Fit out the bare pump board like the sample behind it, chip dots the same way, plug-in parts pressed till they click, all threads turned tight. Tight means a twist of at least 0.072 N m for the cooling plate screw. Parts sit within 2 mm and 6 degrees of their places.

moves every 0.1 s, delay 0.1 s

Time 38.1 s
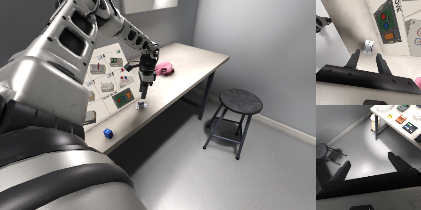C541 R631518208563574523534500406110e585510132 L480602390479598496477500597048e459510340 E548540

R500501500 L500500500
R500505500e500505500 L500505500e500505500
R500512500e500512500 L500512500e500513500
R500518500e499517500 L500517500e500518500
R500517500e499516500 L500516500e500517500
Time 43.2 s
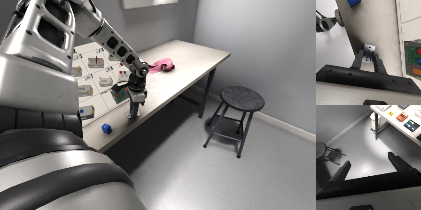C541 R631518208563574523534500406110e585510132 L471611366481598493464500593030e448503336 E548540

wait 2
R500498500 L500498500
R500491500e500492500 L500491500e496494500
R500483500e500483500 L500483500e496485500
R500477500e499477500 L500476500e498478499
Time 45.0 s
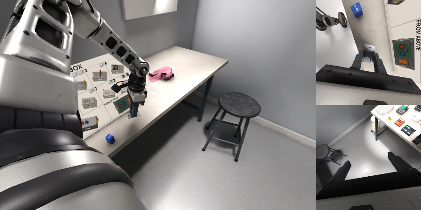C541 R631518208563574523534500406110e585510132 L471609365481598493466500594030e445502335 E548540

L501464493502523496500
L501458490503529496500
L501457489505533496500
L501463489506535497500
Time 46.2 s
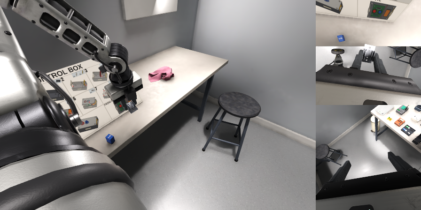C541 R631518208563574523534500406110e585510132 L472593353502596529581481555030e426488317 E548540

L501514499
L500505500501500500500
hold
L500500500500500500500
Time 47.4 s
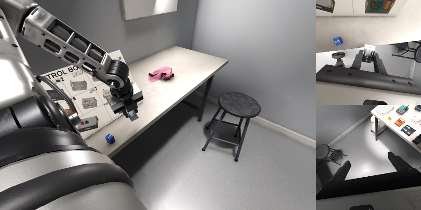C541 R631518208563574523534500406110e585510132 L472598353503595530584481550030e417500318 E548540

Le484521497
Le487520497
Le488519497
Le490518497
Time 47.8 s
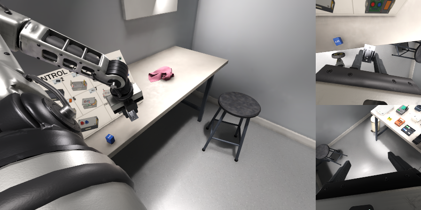C541 R631518208563574523534500406110e585510132 L472598353503595530584481550030e411509317 E548540

Le491516497
Le491515497
Le494515498
Le495514498
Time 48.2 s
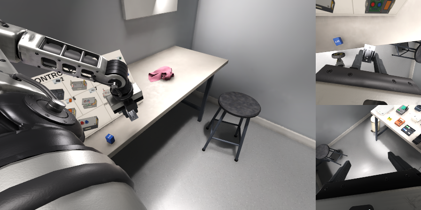C541 R631518208563574523534500406110e585510132 L472598353503595531584481550030e408516316 E548540

Le494514497
Le494513497
Le496512498
hold
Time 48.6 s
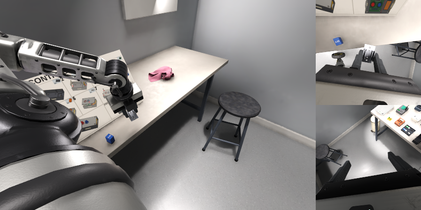C541 R631518208563574523534500406110e585510132 L472598353503595531584481550030e406522315 E548540

hold
hold
B499500501
B494500506
B485500515
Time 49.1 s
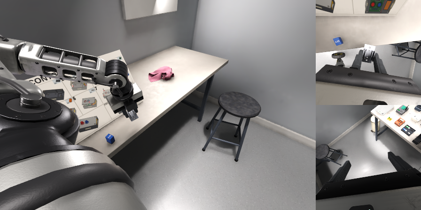C541 R631518208563574523534500406110e585510132 L472598352503595530584481551030e405522315 E548540

B474499526
R498499499 L497499499 B465499536
B456498544
B449498552
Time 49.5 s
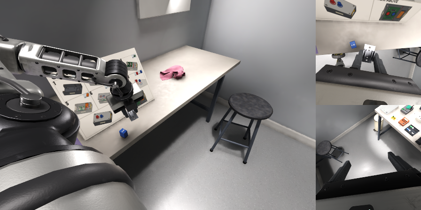C541 R631518208563574523534500406110e585510132 L472598352503595530584481551030e405522314 E548540

R499499500 B443497558
B438496564
R500500500 B435496567
B433496569
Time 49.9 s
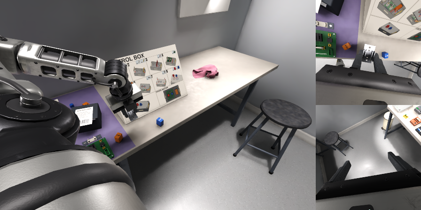C541 R631517208563574523534500406110e585509132 L472598352503595531584481550030e406522314 E548540

R500500500 B432496570
B433495569
B436496566
L500499500 B440496562
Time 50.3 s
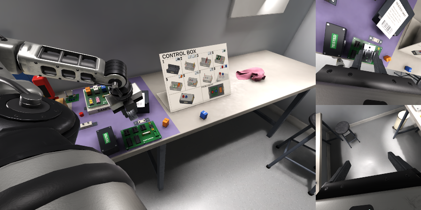C541 R631517209563574523534500406110e585509133 L472598353504595531584481550030e406522315 E548540

B445497557
L501500500 B452498550
R501501499 B460498541
B469499532
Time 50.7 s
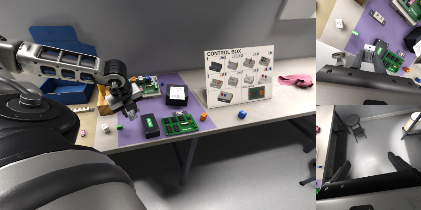C540 R631517208563574523534500406110e585509133 L472598353504595531584480550030e403522312 E548540

B478500523
B488500513
R501500500 L502501501 B499500507
B511500512
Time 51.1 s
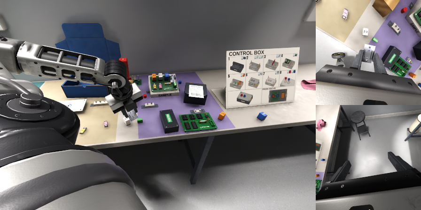C540 R631517208563574523534500406110e586510133 L472598353504595531584481550030e406522315 E548540

B524501526
R501501503 B536501542
L499501502 B546502555
B554503564
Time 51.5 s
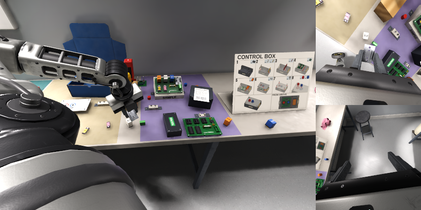C540 R631517208563574523534500406110e589510137 L472598353503595531584481550030e406522315 E548540

R501500502 L499500500 B559504569
B561504571
B560504571
B556504566
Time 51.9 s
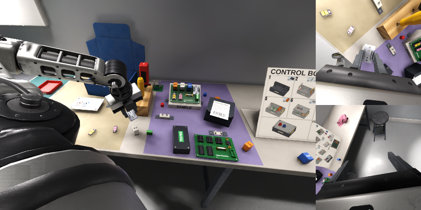C541 R631518209563574523534500406110e585509133 L472598352503595531584481550030e405521314 E548540

B549503558
L500500500 B539502547
B528501534
R498499497 B515500519
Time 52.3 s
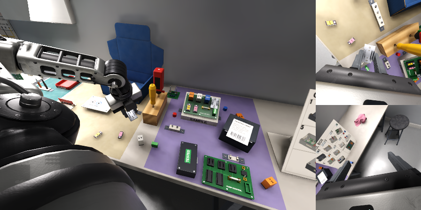C541 R631518208563574523534500406110e586509134 L472598352503595530584481551030e405521314 E548540

L500499499
R498499497 L500499499
hold
hold
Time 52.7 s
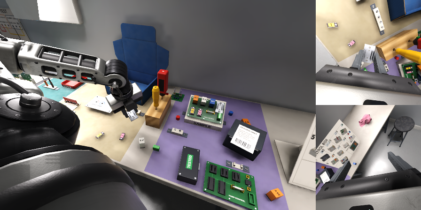C540 R631517208563574523534500406110e585510133 L472598353503595531584481550030e406522315 E548540

hold
hold
hold
L504500498500501500500
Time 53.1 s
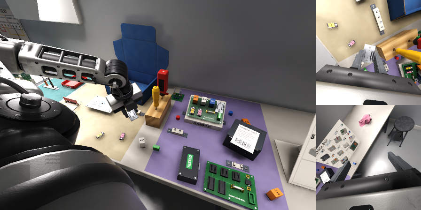C541 R631517208563574523534500406110e585510132 L472598353503595531584481550030e406522315 E548540

L509500495500502501500
L522500489499505501500
L534500482498509501500
L544500477498511501500
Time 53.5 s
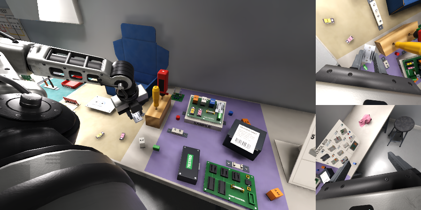C541 R631517208563574523534500406110e585510132 L481598348504596529588483544030e410526321 E548540

L549500474498513500500
L551500473498513498500
L551500473498513497500
L552500473498514496500
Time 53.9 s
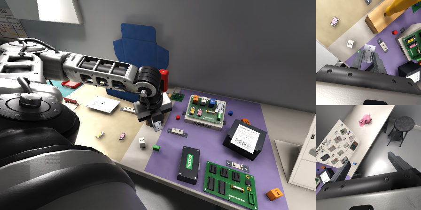C541 R631517208563574523534500406110e585510132 L503598336511596525595482527030e426538333 E548540

L552500473498514496500e546521519
L551500474499513497500
L551500474499513498500
L551500473499513499500
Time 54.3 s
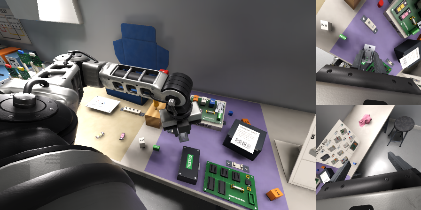C541 R631517208563574523534500406110e585510132 L526598325520596519597479507030e447547340 E548540

L550500473500513500500
L549500473501513502500
L549500474502512504500
L549500474503512506500
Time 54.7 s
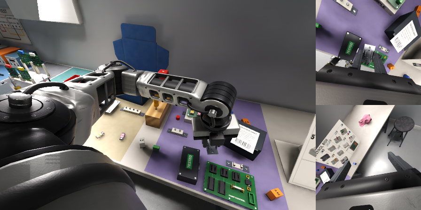C541 R631517208563574523534500406110e585510132 L550598312519597517598483486030e474553340 E548540

L549500474504512507500e565498483
L547502474504512508500e562494478
L544506476503511509500
L535516480502509507500
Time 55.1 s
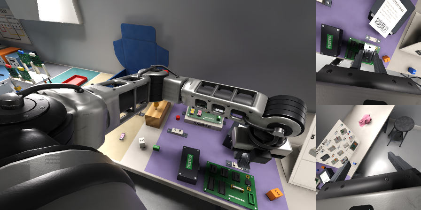C541 R631518208563574523534500406110e585510132 L568600303510598519596496471030e501552330 E548540

L525524486501506504500
L513523493500503501500
L505516498
L501507500500501500500
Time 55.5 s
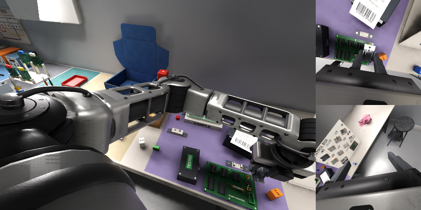C541 R631517208563574523534500406110e585510132 L575609299507598520594500465030e508555324 E548540

L500502499
hold
hold
L499509500
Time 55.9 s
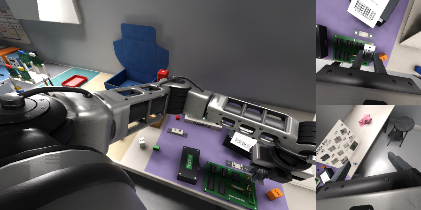C541 R631517208563574523534500406110e585510132 L575609299507598520594500465030e508555324 E548540

L499519500
L500525501
L501526500
L500521500
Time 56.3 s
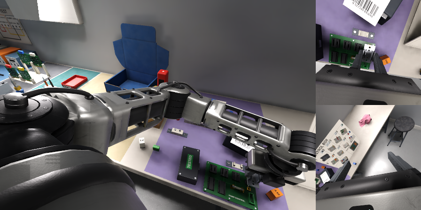C541 R631518208563574523534500406110e585510132 L575619299507598520594500465030e508559322 E548540

L499513500
L500509500
L500507500
L500505500
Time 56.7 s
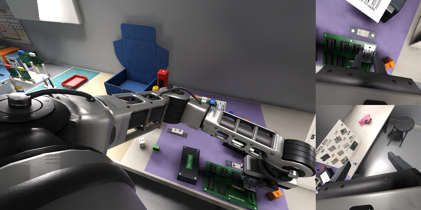C541 R631518208563574523534500406110e585510132 L575623299507598520594500465030e507561321 E548540

hold
hold
hold
L500500500
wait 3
L500501500500500500510
hold
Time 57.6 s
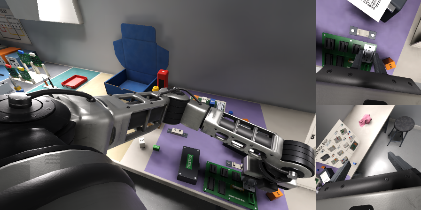C541 R631517208563574523534500406110e585510132 L575623299507598520594500465030e507561321 E548540

hold
L500501499
L500499499
L500493500
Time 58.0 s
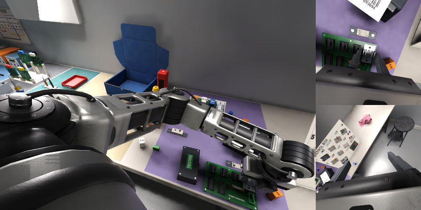C541 R631517208563574523534500406110e585510132 L575624299507598520594500465040e507562321 E548540

L500484501
L499473501
L495470504499503499500
L487480512498507498500
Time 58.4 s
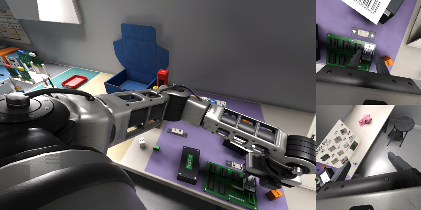C541 R631518208563574523534500406110e585510132 L574615299508598519593500464040e506557324 E548540

L479491522498512497500
L470497530499517494500
L465499536501520493500
L462500538504521494500
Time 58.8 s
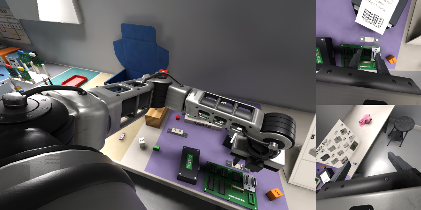C541 R631518208563574523534500406110e585510132 L562611312520597515581492442040e487555336 E548540

L461500539506521498500
L460500540508520502500
L460500540508520506479
L459501539506520509500
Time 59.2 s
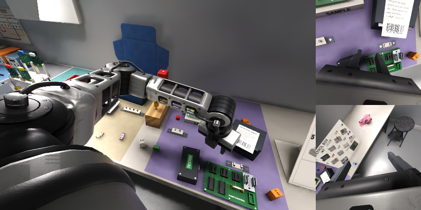C541 R631518208563574523534500406110e585510132 L547611326524595518563498422039e464550341 E548540

L458501538502520512500e467481502
L457501537497520515500
L458500535494520515500
L462501531491519513500
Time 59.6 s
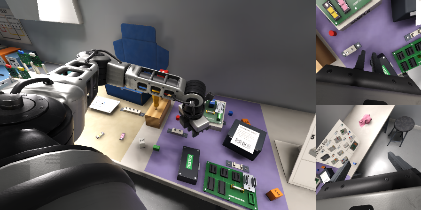C541 R631518208563574523534500406110e585510132 L528611343511599512536507407019e450543342 E548540

L470500525491515510500
L481500516494510506500
L491500508
L497500503
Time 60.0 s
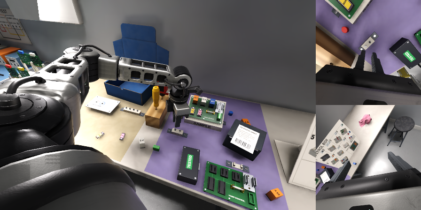C541 R631518208563574523534500406110e585510132 L517612352500600500517500401019e447541341 E548540

L499500501500501500500
hold
L500500500500500500500
L500503500
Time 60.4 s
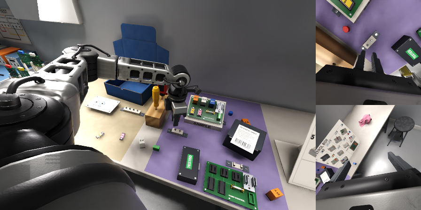C541 R631518208563574523534500406110e585510132 L516612352500600500516500401019e447541341 E548540

L501511501
L501520503
L501525504
L501525503
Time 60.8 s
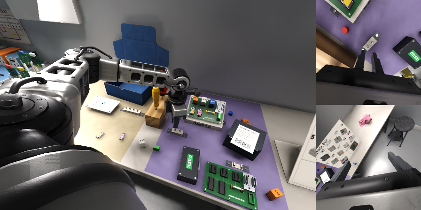C541 R631518208563574523534500406110e585510132 L517619354500600500516500401019e449544341 E548540

L500520501
L500513500
L500506500
hold
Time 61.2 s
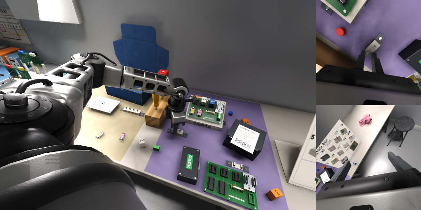C541 R631518208563574523534500406110e585510132 L517625354500600500516500401019e450546341 E548540

hold
L500500500500500500481
hold
hold
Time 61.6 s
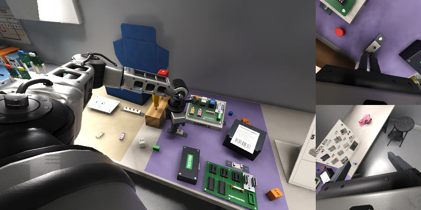C541 R631518208563574523534500406110e585510132 L517625354500600500516500401008e450546341 E548540

hold
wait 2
L500494500
L500486500
L501472500
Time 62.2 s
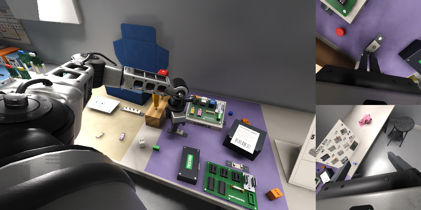C541 R631518208563574523534500406110e585510132 L517621354500600500516500401008e449545341 E548540

L502463498500499500500
L509467491502495499500
L518480482504490496500
L530491472508485492500e510500502
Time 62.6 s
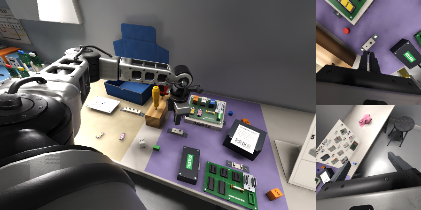C541 R631518208563574523534500406110e585510132 L521610350503600503524503403008e449542341 E548540

L538497464510482488500e517502503
L541499459507480485500
L542499458503479485500
L541500457498479487500
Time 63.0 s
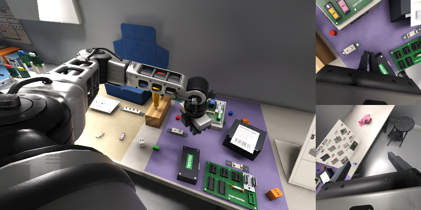C541 R631517208563574523534500406110e585510132 L541608331521596518555503416008e459545342 E548540

L541500456494480490500
L539500455491480495500
L538501455488480500500
L537501454487479506500
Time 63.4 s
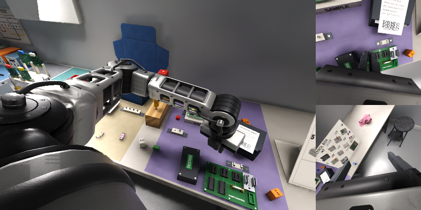C541 R631517208563574523534500406110e585510132 L558609311521597510577490437008e478552339 E548540

L535501455488479511500e562506477
L532500457491481513500
L528500463493483512500
L519500475496488508500
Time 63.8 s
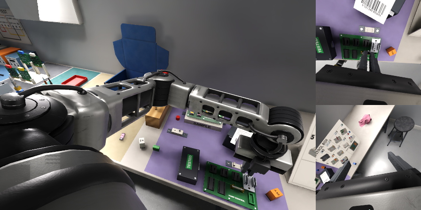C541 R631518208563574523534500406110e585510132 L570609296503600501591498460008e504555328 E548540

L510500487499494503500
L504500495
L501500499500499500500
hold
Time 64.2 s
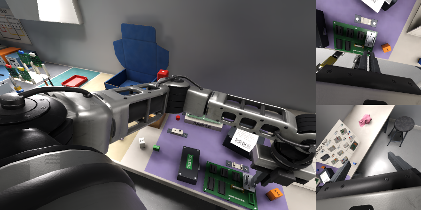C541 R631518208563574523534500406110e585510132 L572609292500600500594500465008e508555324 E548540

hold
L500509500
L500518500
L499526500
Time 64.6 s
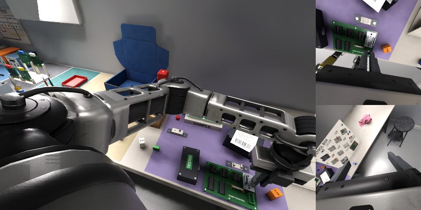C541 R631518208563574523534500406110e585510132 L572614292500600500594500465008e508557324 E548540

L500528500
L500522500
L500514501
L500510500
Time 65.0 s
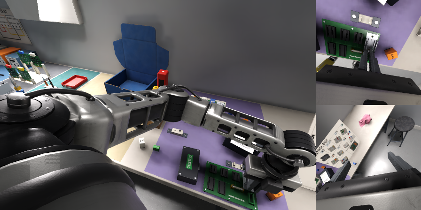C541 R631518208563574523534500406110e585510132 L572623292500600500594500465008e507561322 E548540

L500508500
L500505500
hold
hold
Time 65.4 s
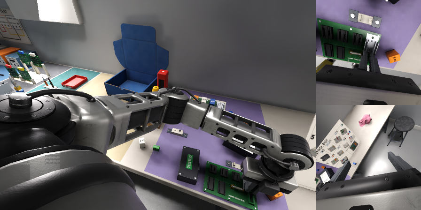C541 R631518208563574523534500406110e585510132 L572625292500600500594500465008e507562322 E548540

hold
L500500500500500500510
hold
hold
hold
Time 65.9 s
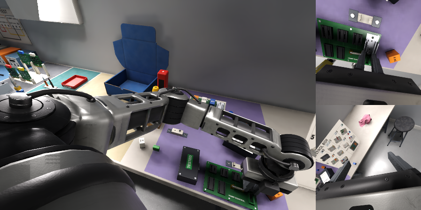C541 R631518208563574523534500406110e585510132 L572625292500600500594500465018e507562322 E548540

L500497500
L500492500
L500482501
L499471501
L496471506500499498500
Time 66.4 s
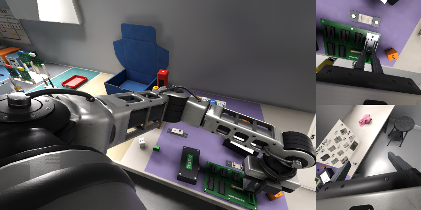C541 R631518208563574523534500406110e585510132 L572617292500600500594500465018e507558323 E548540

L490481513501497496500
L483490524502494492500
L476497535504491487500
L471500542506490485500
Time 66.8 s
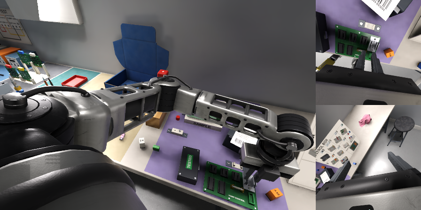C541 R631518208563574523534500406110e585510132 L565611302512599504596489473018e494557332 E548540

L469499544506490486500
L468499544505489490500
L467500544504489495500
L465501543502489501500
